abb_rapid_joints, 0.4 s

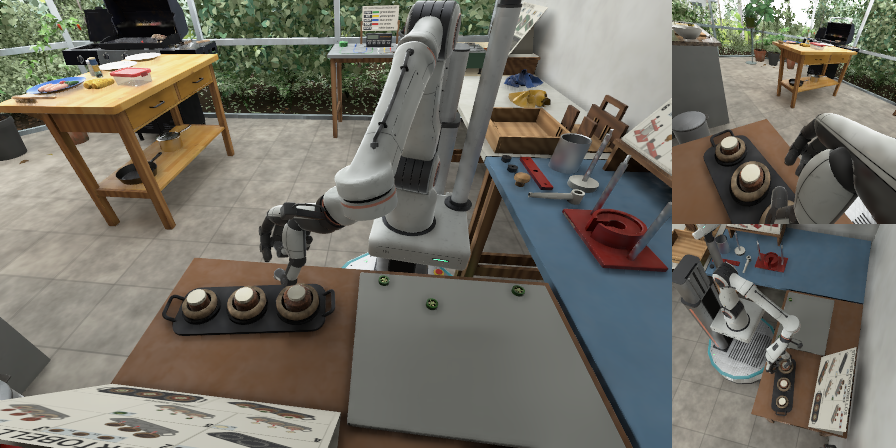R joints 10 2 116 -72 86 127, 494 -262 100, 33 -31 -89, -68 -73 0, 22, tips 24 36 155, 24 97 156, 9 62 106, -14 57 94, -30 55 85. Torso joints 340. Camera 890 -6 580, -75 -22 -63, -25 97 -3
MoveAbsJ [9.6,2.2,115.9,-72.4,85.9,127.1], vmax, fine, tool0;
g_MoveTo 21.7;
Set_thumb [24.0,36.2,154.6];
Set_index [23.8,96.9,156.1];
Set_middle [9.2,61.6,105.6];
Set_ring [-14.0,57.4,93.6];
Set_little [-30.4,55.2,84.5];
Set_torso [340.0];

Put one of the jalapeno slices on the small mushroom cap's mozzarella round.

MoveAbsJ [-2.2,-8.1,126.5,-71.8,89.9,127.9], vmax, fine, tool0;
g_MoveTo 21.9;
Set_thumb [23.7,35.8,154.7];
Set_index [23.8,96.8,156.1];
Set_middle [9.2,61.7,105.8];
Set_ring [-14.1,58.0,92.9];
Set_little [-30.0,55.2,84.6];
